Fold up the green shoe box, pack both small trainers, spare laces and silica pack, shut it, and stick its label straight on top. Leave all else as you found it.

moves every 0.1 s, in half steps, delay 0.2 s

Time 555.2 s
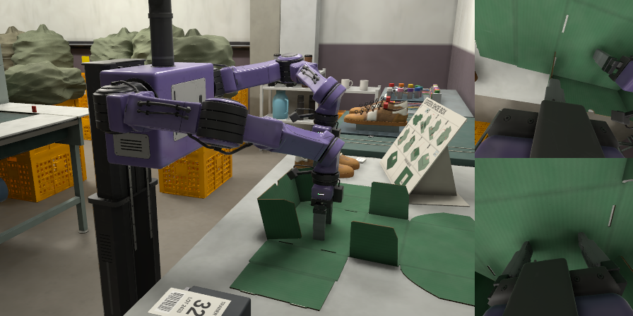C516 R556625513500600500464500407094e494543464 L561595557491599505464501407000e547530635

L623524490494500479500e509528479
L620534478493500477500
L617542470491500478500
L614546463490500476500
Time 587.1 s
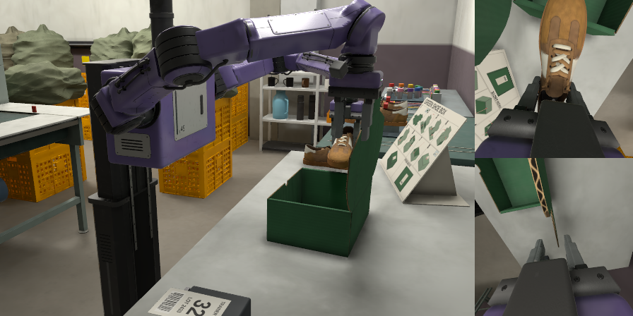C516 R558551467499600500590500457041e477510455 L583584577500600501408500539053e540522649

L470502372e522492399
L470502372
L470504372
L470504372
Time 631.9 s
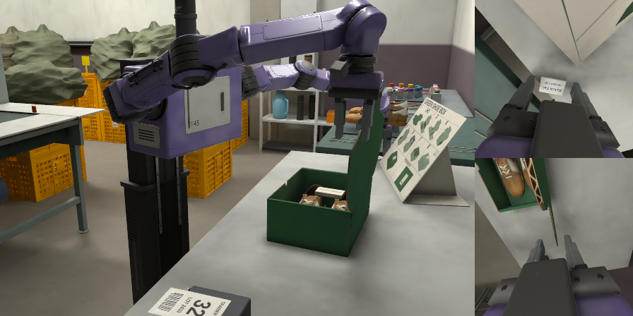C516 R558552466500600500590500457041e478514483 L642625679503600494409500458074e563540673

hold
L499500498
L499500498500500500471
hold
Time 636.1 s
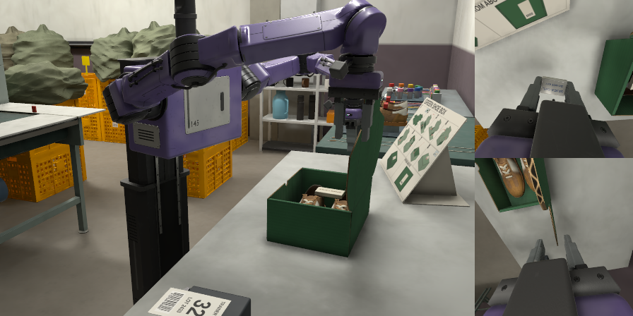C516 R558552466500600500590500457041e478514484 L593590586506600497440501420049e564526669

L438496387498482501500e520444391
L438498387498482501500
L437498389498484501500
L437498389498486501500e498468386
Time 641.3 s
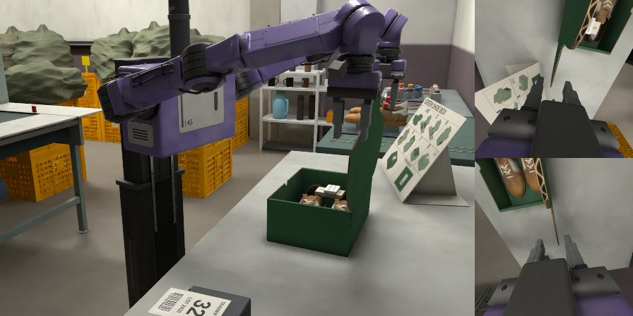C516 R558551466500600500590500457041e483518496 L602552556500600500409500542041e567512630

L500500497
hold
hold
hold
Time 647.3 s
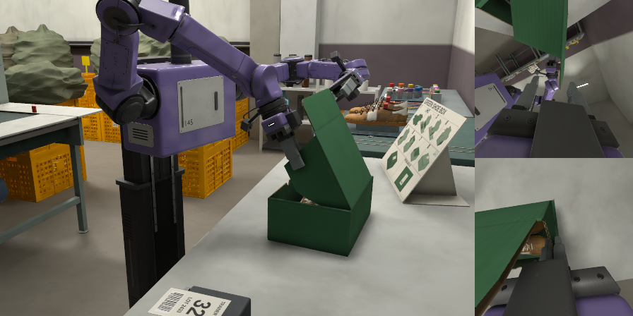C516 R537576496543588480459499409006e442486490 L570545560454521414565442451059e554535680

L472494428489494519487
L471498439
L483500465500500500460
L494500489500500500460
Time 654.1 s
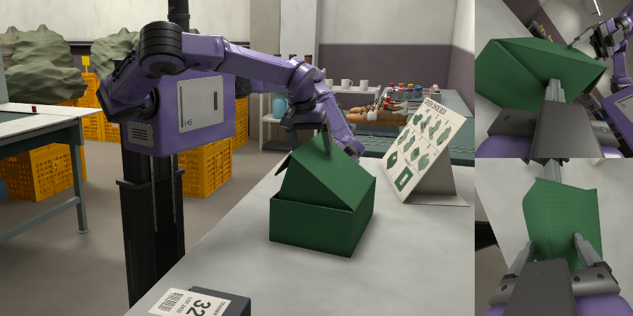C516 R552578532524594526589489455080e463508482 L569593553455499411431436535000e567543663

R512540493494500489500
R502544499487502477500e487500490
R492546503484502469500e478488492
R486544505485500471507e482480499
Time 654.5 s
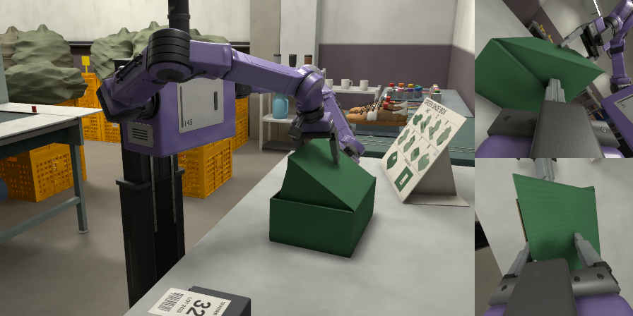C516 R555583530527593524588486455080e467511483 L569593553455499411431436535000e567543663

R477532510493498485500
R469518516501498502507 L500508500
R462510519507500512500
R460512521508500514500 L502504503
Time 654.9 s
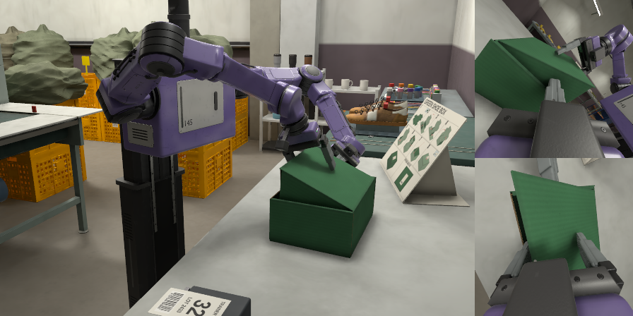C516 R552590531541589517585469457094e463508482 L569593553455499411431436535000e567543663

R469532516506500511500 L510480520
R486554508 L522452541
R495554504 L531430560
R500536503 L532428564
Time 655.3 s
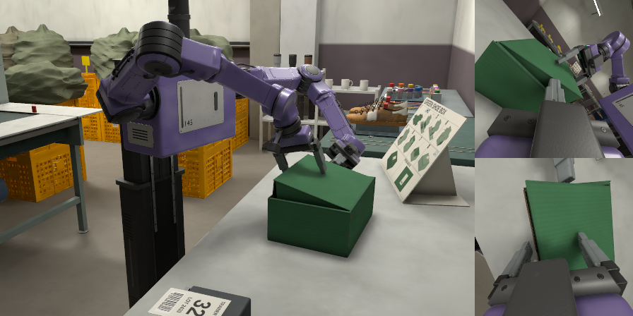C516 R546593534536591521586476456094e462508482 L570591554455500411432436535000e566543664

R498516501 L531430567
R497504500 L531436562
R496480495 L520456542
R494456489e477494487 L510478520
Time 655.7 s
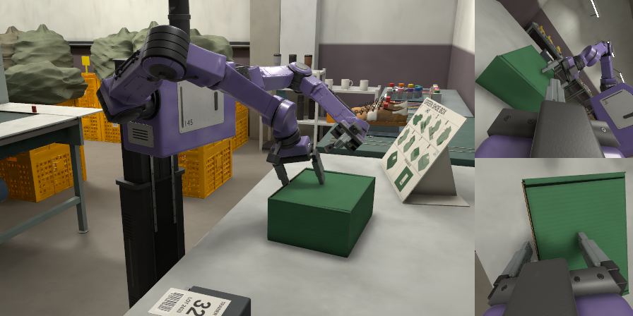C516 R546599534535591521587477456094e465510482 L576578566455501410431436534000e558541676

R493440485
R493440485
R495458491
hold
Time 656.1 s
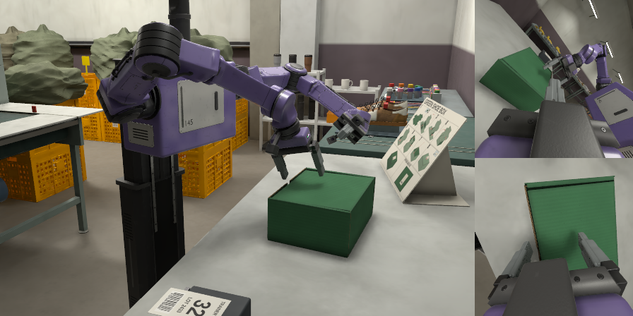C516 R545591532535591521587477456094e461508480 L578574570455501411431436534000e555542681

hold
hold
L499500498
hold
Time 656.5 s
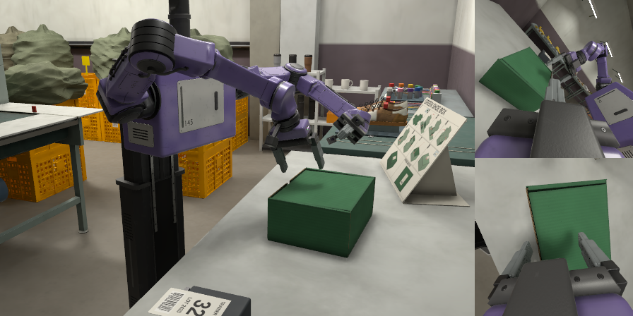C516 R545588532535591521587477456094e459507480 L578574570455500411431436534000e555542681

hold
L498500501
hold
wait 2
R475496461 L500502474523492507500
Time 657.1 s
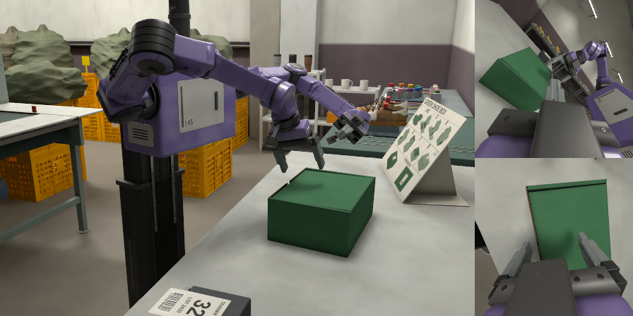C516 R545588532535591521587477456094e459507480 L578574570455500411431436534000e555542681

R450494422 L502506450548484516500
R429492395e396522444 L503506435563480522500
R427492392501500502496e391530448 L501506433566478523500
R427492392e391534458 L502506438566478523500
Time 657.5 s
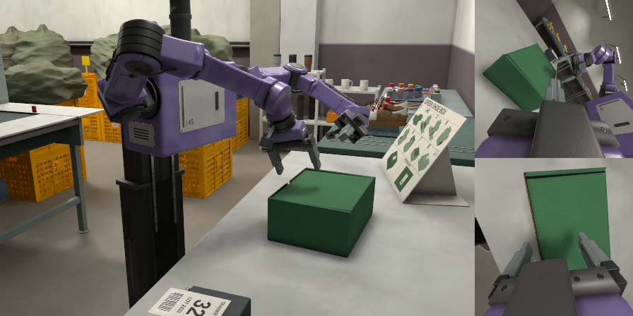C516 R540587523535591521587477456094e453507476 L579575565460514410435426517000e555541681

R432492396498500501491e390536466 L505506441566478523500
R430492397497500500500 L504506444566478523500
R428492394495500496492 L503506442567478521500
R427492392489502493500 L500506442567478521500
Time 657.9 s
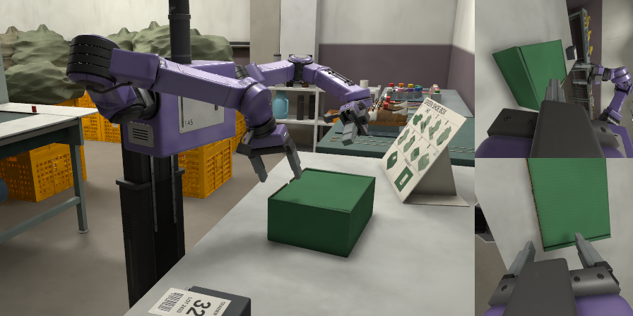C516 R526585503535591521587477456082e432513468 L579576553467546418447419476000e560533673

R428492391485502491491 L498504446563478519500
R430492393483502491500 L499502466543484513500
R430492393481502489492
R429494395481502489500 L500500500504498502500
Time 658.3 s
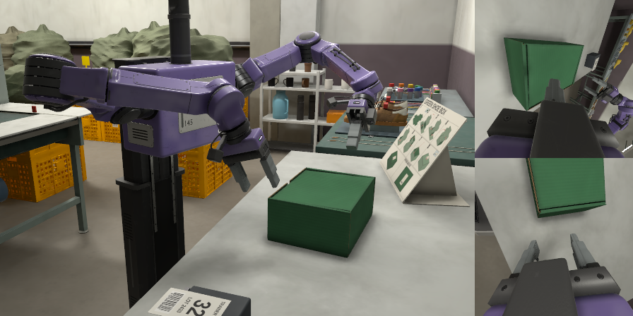C516 R513584483540591514585470457065e411521466 L579577543469572438463431438000e565513653

R429496395480502490492
R430504393480504490500
R429510388481504489492
R428516391481504489500
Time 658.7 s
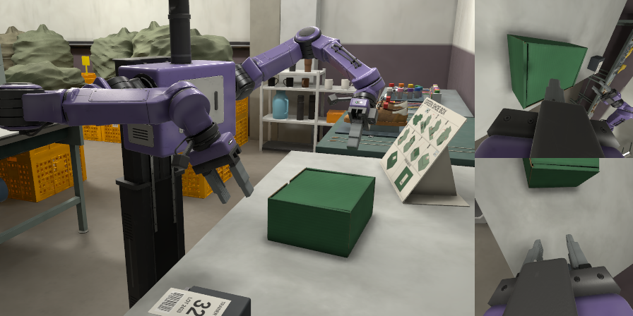C516 R500582464547588503582459460049e392535470 L579577542469575441465433434000e564509647

R430518393480502487495
R428522394480502488500e457558543
R430524393481504489500e465550540
R428524391481504489500
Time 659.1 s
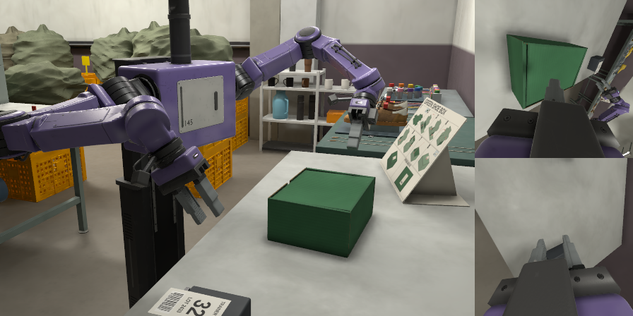C516 R486585443554584493577448464036e381550477 L579577542469574441465433434000e564510647

R430522393481504489500
R430524393481504489500
R434522402481504489500
R456514433487502493500
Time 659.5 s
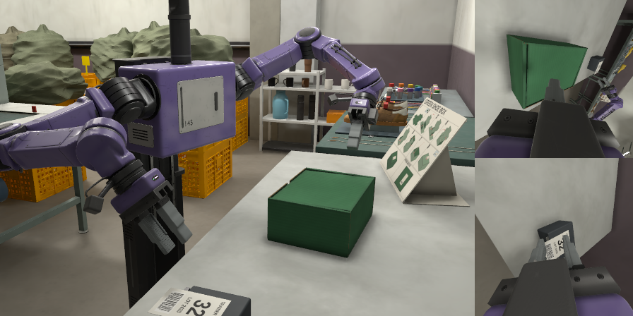C516 R473590423559578482572438469036e376559484 L579577542469574441465433434000e564510647

R480506470
hold
hold
hold
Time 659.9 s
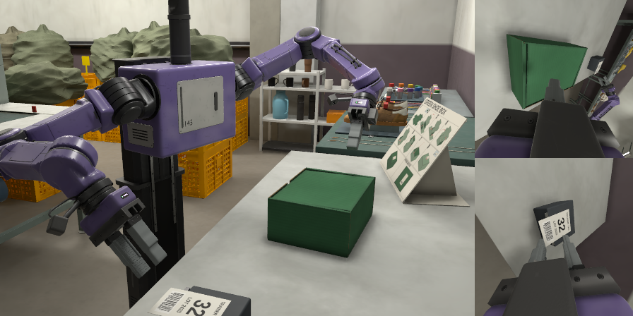C516 R466593412563574476569433473036e375563486 L579577542469574441465433434000e564510647

R500500500
R505518496497502492500e500520510
R514550495493502481500e500544523
R522570493490504477500e503550523
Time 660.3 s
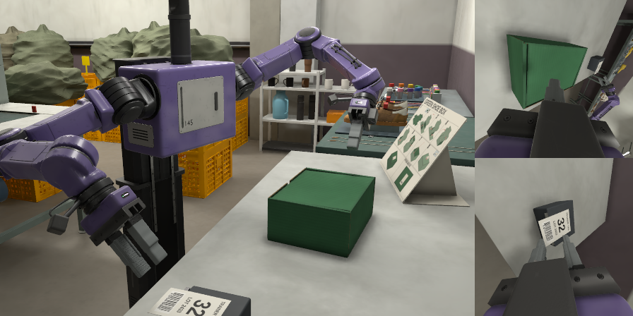C516 R466592412562574476569433473036e375563487 L579577542469574441465433434000e564510647

R529572488494502482500e509534508
R533550487495502491500
R535524486
R527500489499500498492
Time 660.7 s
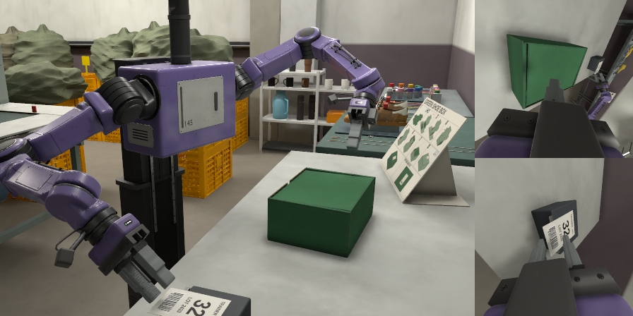C516 R470604411570565472560424475036e375570489 L579577542469574441465433434000e564510647

R514482495
R504476499500500500485
R502478499
R500486500500500500495
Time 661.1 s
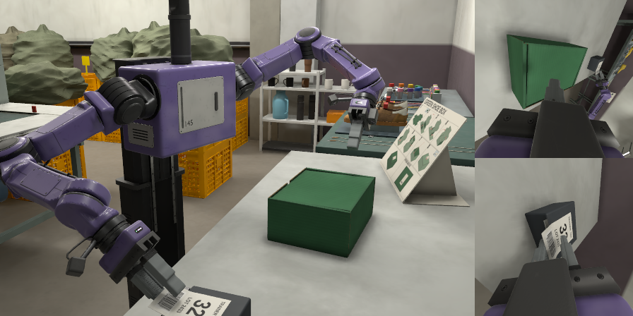C516 R474604409571564471559423476015e378568486 L579577542469574441465433434000e564510647

R498496501
R497502502500500500492
R496506501
R502500499
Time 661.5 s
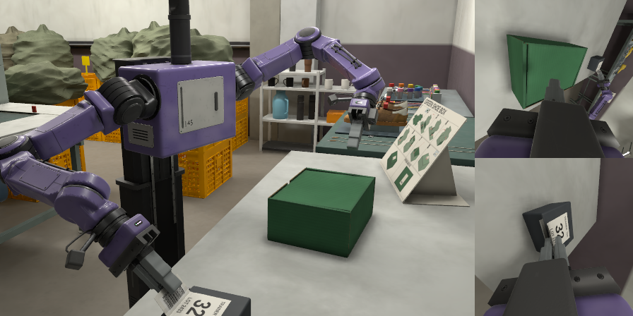C516 R474603409571565471560424476002e377567486 L579577542469574441465433434000e564510647

R500488500
R497468502
R494450502e498498501
R494432502
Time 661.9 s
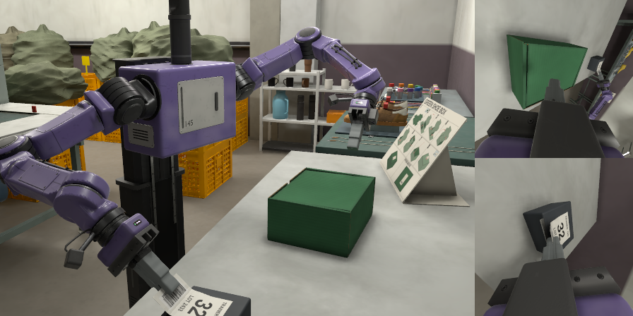C516 R474601409571564471560424476000e377567486 L579577542469574441465433434000e564510647

R492416503
R505412519
R530422548500502500500
R555436574e499488496
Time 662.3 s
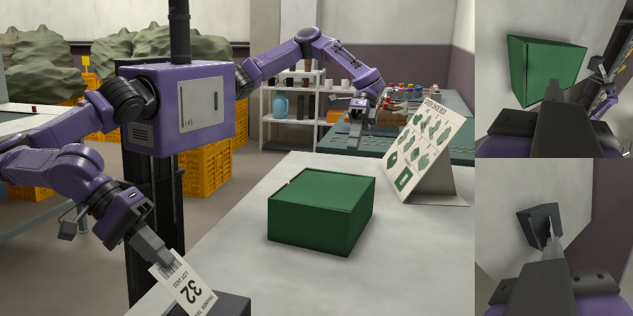C516 R472588410571564471559423476000e376566486 L579577542469574441465433434000e564510647

R566450588500502500500e504488492
R571464592500502500500
R572480596500502500500
R573490598500502500500
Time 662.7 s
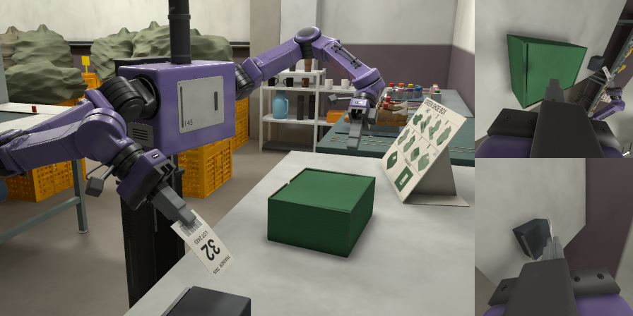C516 R482576423571564470559423475000e376563485 L579577542469574441465433434000e564510647

R574496599502502499500
R574500599502502499500
R574502599502502499500
R573502598500502500500
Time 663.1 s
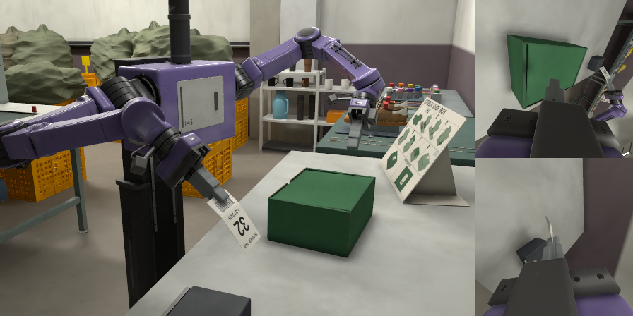C516 R496574442570564469559423474000e378557481 L579577542469575441465433434000e564510647

R573502598500502500500
R573500598500502500500
R573500598502502499500
R575500596502502499500
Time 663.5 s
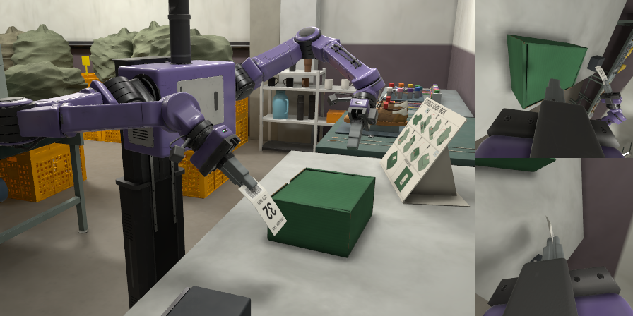C516 R510575460569564467559423473000e386543473 L579577542469575441465433434000e564510647

R576502598502502499500
R574500599500502500500
R574500599500504500500
R574500599
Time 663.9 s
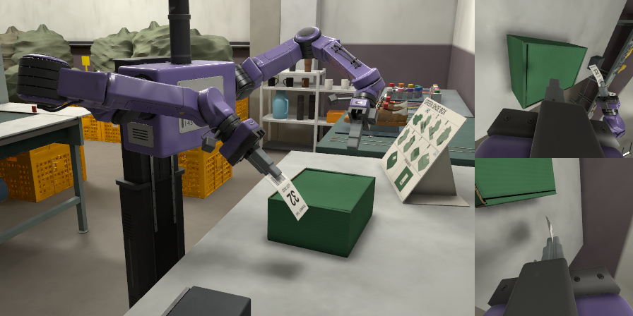C516 R524575478569564466558423472000e407521467 L579577542469575441465433434000e564510647

R574502599502502499500e640450533
R574502599502502499500e631464542
R573500598e626472552
R573500598500502500500e619478562
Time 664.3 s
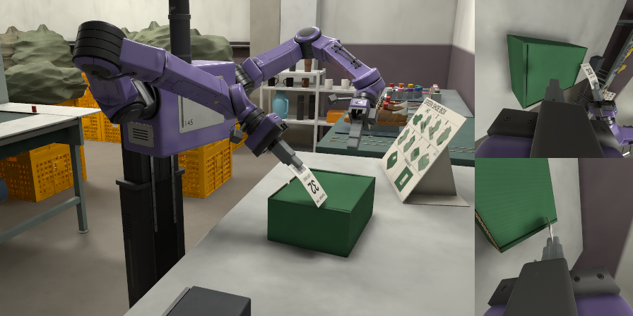C516 R540576499568564465557423471000e441506473 L579577542469575441465433434000e564510647

R573500598e613486567
R560500580e585494558
R533500546
hold
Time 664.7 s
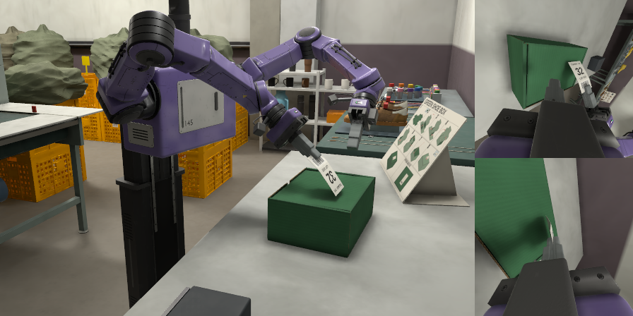C516 R552576515567564464557424470000e458503482 L579577542469574441465433434000e564510647

R499498498502500499500
hold
hold
hold
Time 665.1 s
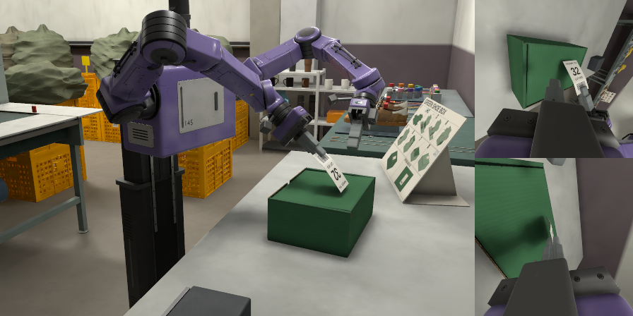C516 R555576518568564464557423470000e463502486 L579577542469575441465433434000e564510647

hold
L501502502
hold
hold
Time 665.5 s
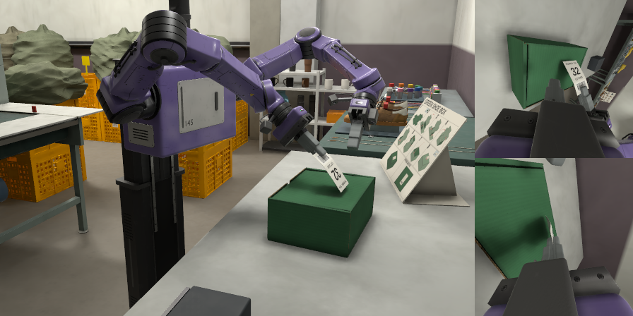C516 R555576519568564464557423470000e463502486 L579577542469574441465433434000e564510647

L501500502
hold
hold
R495520496 L483504468
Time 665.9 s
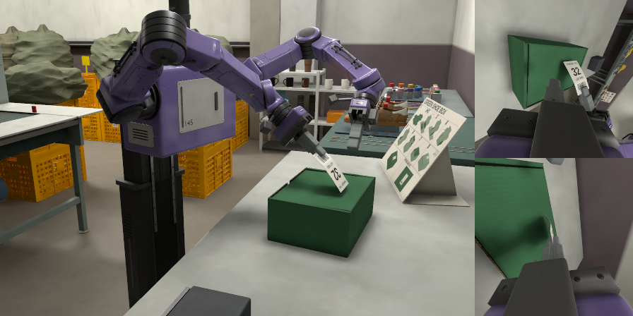C516 R555576519568564464557423470000e463502486 L580577542469574441465433434000e564510647

R489540496500498500500 L467512437
R483554501 L456518417
R476552506 L455522416500498500500
R474550512e517520499 L455528419
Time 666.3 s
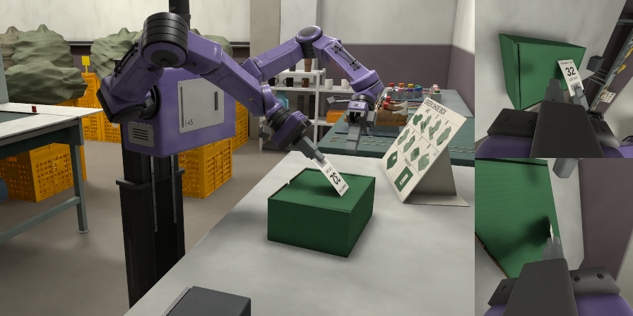C516 R554580518568564464557423470000e464504486 L576579535469574441465433434000e565509643

R475548514e519524498 L457534425
R481546512e520524500 L461544427
R486542505e518520504 L465552431
R494526502e511514501 L476556453
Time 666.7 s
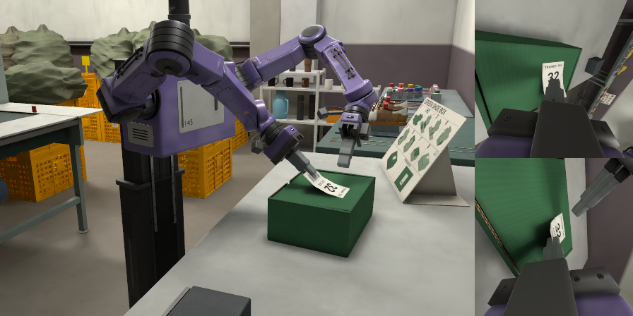C516 R549590520568564465557423470000e467507485 L568584520469575441465433434000e566509629

L488554479
R498500501 L498544497
R498498501500500500510 L500530503
R500498500500500500508 L501516502
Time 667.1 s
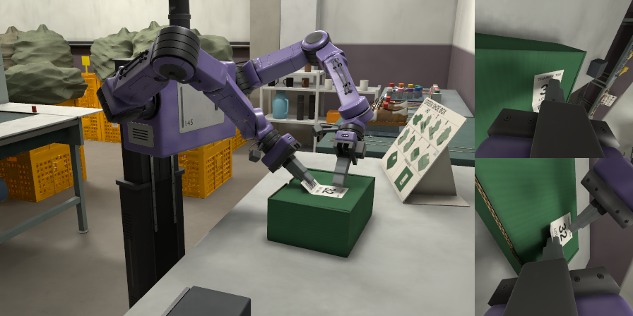C516 R548594521568564465557423470000e469510485 L564594512469575441465433434000e567513618

R502496499500500500503
R506496498
R504494499
R491488505
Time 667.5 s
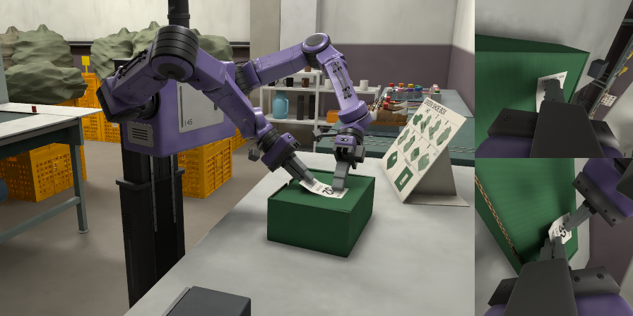C516 R548593521568564465557423470014e469510485 L564596513469574440465433435000e567515618

R476482511
R467480516
R464478515501502502500 L498508501
R461466505505504504500 L489492509
